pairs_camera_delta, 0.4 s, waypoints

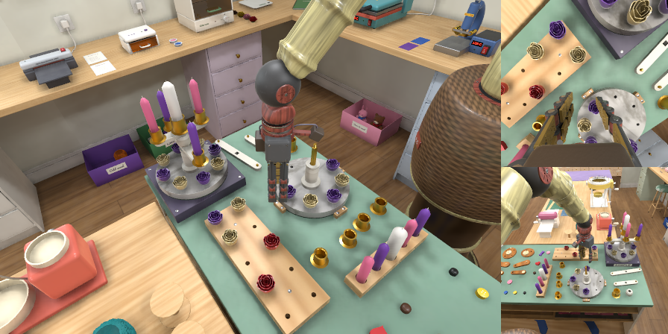R 67 47 716, 6 71 70, 4 -70 71, 49. Camera 639, -7 -71 -70

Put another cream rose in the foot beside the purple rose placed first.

position x=-115 y=+86 z=-56 rotation rx=+0.0 ry=-0.1 rz=+0.1
